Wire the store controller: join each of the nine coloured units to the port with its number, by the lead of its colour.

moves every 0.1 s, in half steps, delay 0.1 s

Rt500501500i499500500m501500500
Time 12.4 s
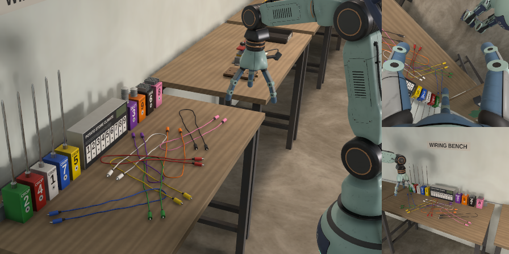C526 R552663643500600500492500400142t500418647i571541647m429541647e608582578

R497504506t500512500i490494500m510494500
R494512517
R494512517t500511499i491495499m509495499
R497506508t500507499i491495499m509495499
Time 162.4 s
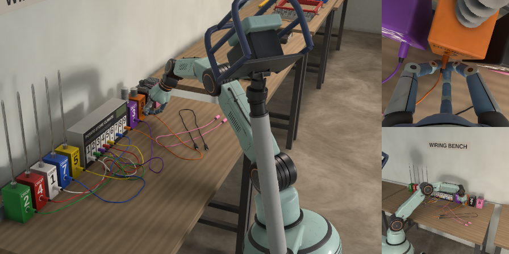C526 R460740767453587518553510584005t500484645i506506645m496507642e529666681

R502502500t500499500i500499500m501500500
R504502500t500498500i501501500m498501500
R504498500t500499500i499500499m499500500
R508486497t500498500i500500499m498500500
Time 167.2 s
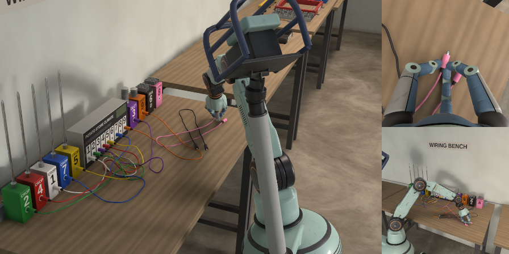C526 R536745776513588545586513450005t500484645i506506645m496506642e544651672

R456448464502480500500t500522488i476483479m518486485
R432458447500466498500
R413470433496454496500t500522488
R404480427494448497500t500525485i473481474m522484480
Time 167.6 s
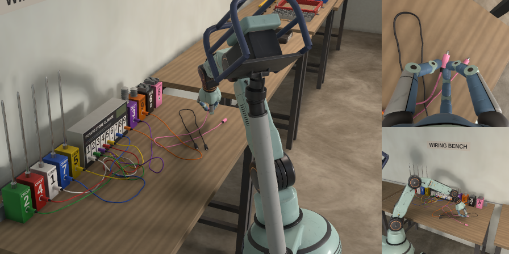C526 R524735766505588547594512468005t500484646i506506645m496506642e544645662

R404486425494444497500t500528483i470479470m525483477
R402490426494440497500t500531480i467478465m527481473
R402494428496438496500
R400500428498436498500t500530480
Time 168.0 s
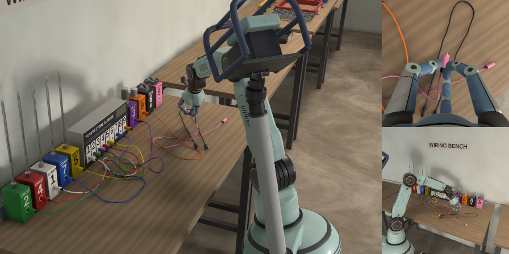C526 R503732750489590542599508510005t500484646i506506645m496506642e543641652

R398502428498438500500m527481472
R396504430500438500500
R397506432500438500500
R397510434502440502500
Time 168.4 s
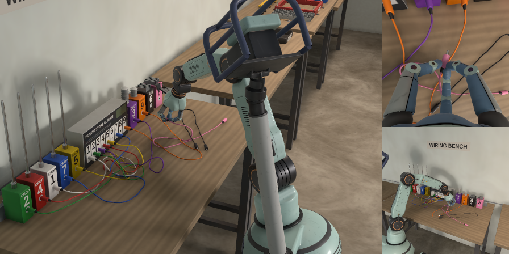C526 R477733732471590531581506559005t500484645i506506645m496506642e541640647

R395514440502442504500
R400520448502448504500
R407524459502456504500
R431524477500472504500
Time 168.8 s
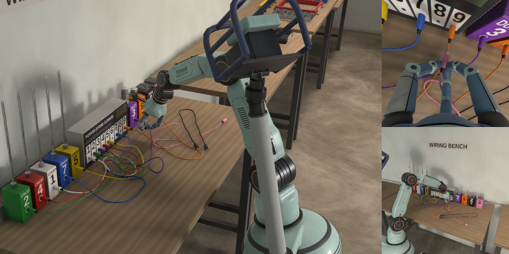C526 R458736721461589521555505583005t500484645i506506645m496506642e537642649

R457520492500486502500
R480512500t500528483i470478469m526483475
Rt500522488i475481477m521486483
Rt500521488i476481478m519487483
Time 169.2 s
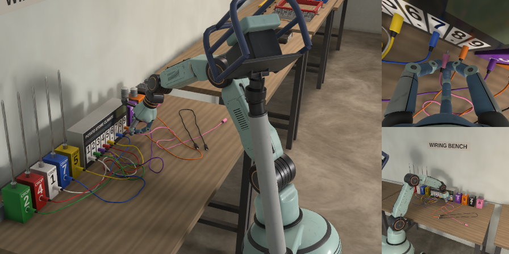C526 R450739719458589518547505588005t500484645i506506645m496506642e532646652

Rm518486484
R498500500498500502500
R488504505499504506500
R479506508499510510500
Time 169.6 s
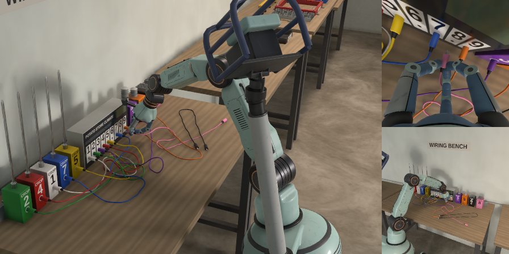C526 R449740719456588518548507587005t500484646i506505645m496506642e531646652

R481504508
R486502505
R488502505
R488500503
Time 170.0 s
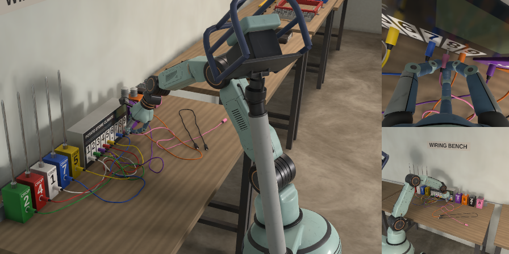C526 R445740721454587519550508586005t500484646i506505645m496506642e530648653

R486500505
R486500505
R485500508t500524486i473480474m522484481
R483500508t500527483i471478469m525482476
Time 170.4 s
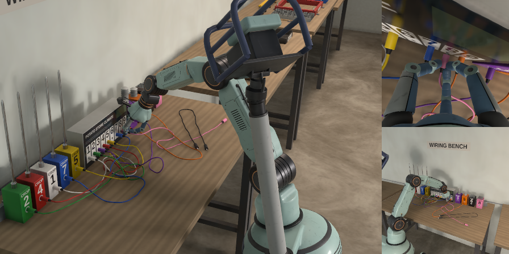C526 R443740721455587518550508586005t500484646i506506645m495506642e528649655

R479502508t500530481i469477465m528481472
R477502510t500530480i468479466m528481473
R481504508500502502500
hold
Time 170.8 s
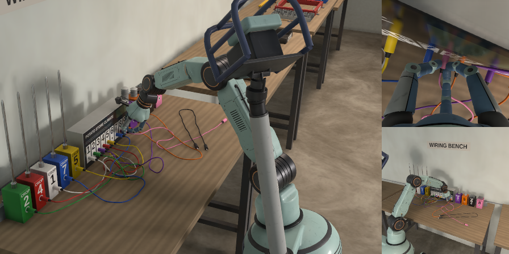C526 R442740722455587518550508586005t500484645i505506645m495506642e527650655

R485502508
hold
Rt500523486i474483476m522484481
R494502505t500508496i490493494m508494495
R502502500t500499500i501500500m499500500
R504502500t500497500i502502500m498502500
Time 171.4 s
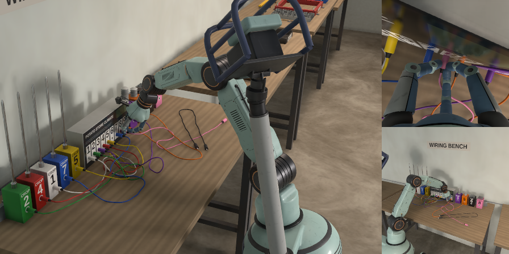C526 R442740722454587518551508586006t500484645i505506645m495506642e528650655

R504498500t500500499i500500499m499500500
R510486497t500499499i501501499m498501500
R516472494t500495500i506503500m494503501
R522468496502496498500i510505501m491503503
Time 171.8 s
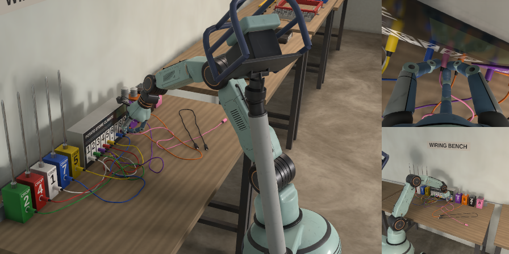C526 R443739721454587519551509586010t500482645i508507645m493508642e529648654

R526472501504490496500t500497501i510504501m490503503
R532482517507484491500t500500501i507502501m492502503
R533490531507482489500t500500501i504500501
R517500530505486491500m497501501
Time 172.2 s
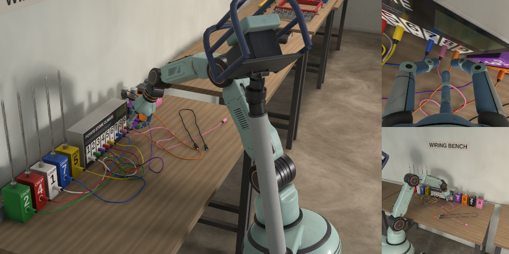C526 R449733722456588518545504589026t500477646i517512646m483511645e533646652

R500508520503490494500i502500500
R495508509
R496504504
hold
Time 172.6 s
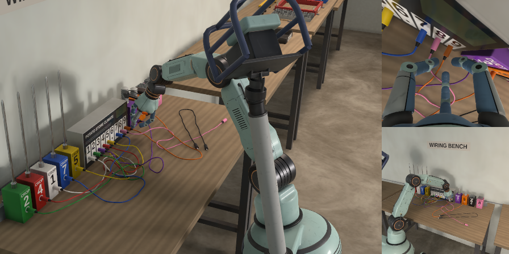C526 R451734727458589517538500593030t500477646i520511647m481512646e532647655

hold
R488516503
R479530506
R479532508
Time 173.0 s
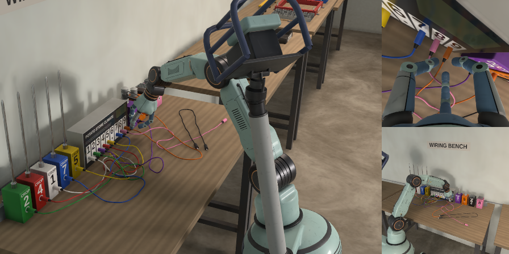C526 R449736728458589517538500593030t500477646i520511646m481512646e530648656

R486522505
R494512503
hold
hold
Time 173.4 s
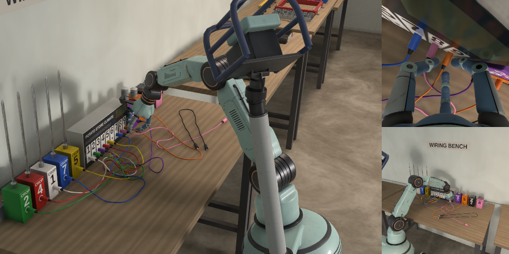C526 R447740729458589517538500593029t500477646i518511646m481512646e528651658

hold
Rt500505500i498498501m503498500
hold
Rt500505500i497498500m503498500
Rt500505500i496497500m504498500
Rt500505500i495497500m503498500
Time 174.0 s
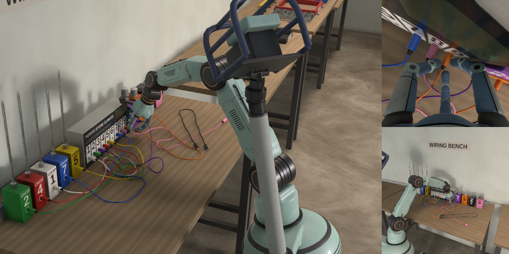C526 R447740729458589517538500593022t500482646i517510647m483510646e528651659

Rt500505500m504498500
Rt500499499i500500499m504497500
Rt500499499
Rm504497500
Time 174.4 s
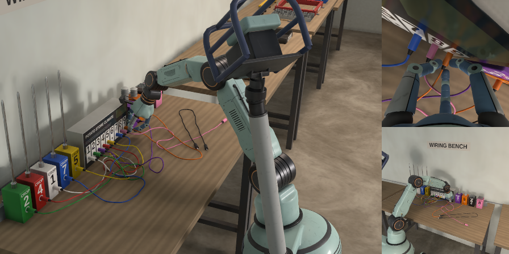C526 R447740729458589517538500593016t500484647i514509648m487508646e528651659

Rm504498500
Rm504498500
Rm501499499
Rt500504499i495497498m505497497
hold
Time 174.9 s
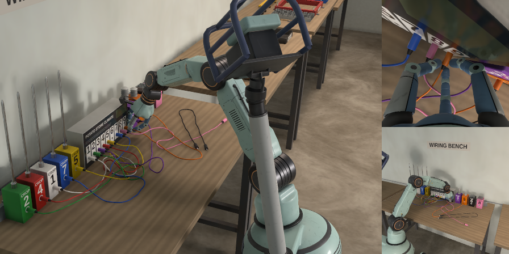C526 R447740729458589517538500593015t500483646i515509646m491506647e528651659

hold
Rt500505498i495497498m506496497
Ri494496497m507495496
Rt500506497m507495496
Ri494495497m507495496
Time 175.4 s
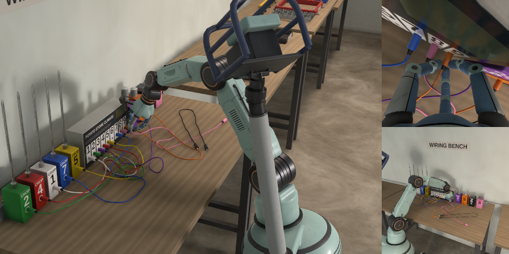C526 R447740729458589517538500593010t500484646i512508645m492505646e528651659

Rt500512494i488491492m514491490
Rt500520489i478486484m524486481
R498500502t500525485i474483478m528483475
R494498503t500525484i475482478m528482473
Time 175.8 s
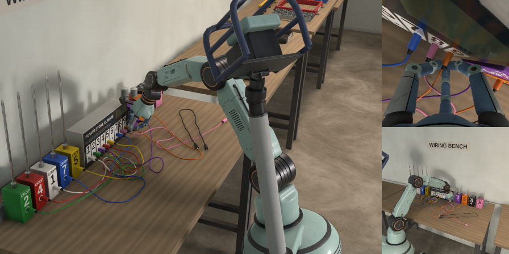C526 R447741729458589517538500593005t500486645i507508643m495504645e528651659

R490498505t500528481i473481474m530481469
R487498507t500529480i472480472m532480467
R481500508i475481475
R475500511
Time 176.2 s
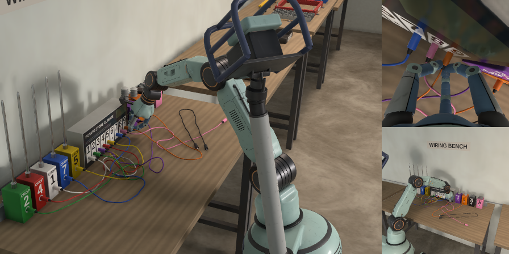C526 R447741729459590517537500593001t500487645i502507641m496504644e527652659

R473500513
hold
hold
hold
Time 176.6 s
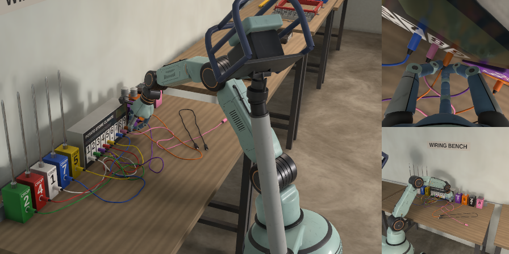C526 R446741729459590516537500593002t500487645i502507641m494503645e526652660

R488500505t500526483i479483479m530483471
R502502500t500513493i492491493m515491487
R504502500t500497500i509502503m495503499
R504498500t500492502i515505506m488507502
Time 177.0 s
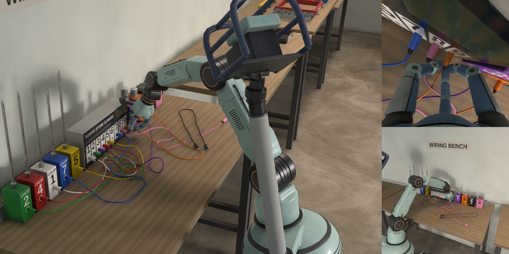C526 R447741729458589517537500593003t500487645i502508641m494504645e527651659

R510484497t500490502i515505505m485509502
R517470494500498500500t500490502i513502504m487507502
R541462486505478491500t500496501m494503501
R564460479512456481500m499501500
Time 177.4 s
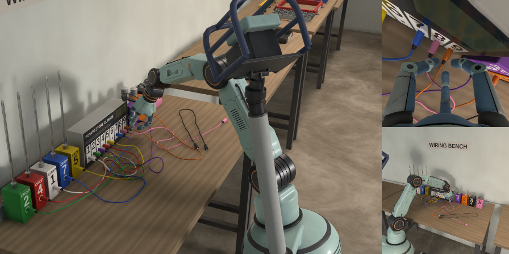C526 R450736728459590516534499594030t500476647i518512646m480512646e529649657

R580468476515432472500i501500500
R586476477515412466500
R588486479509402467500
R586492479503398468500
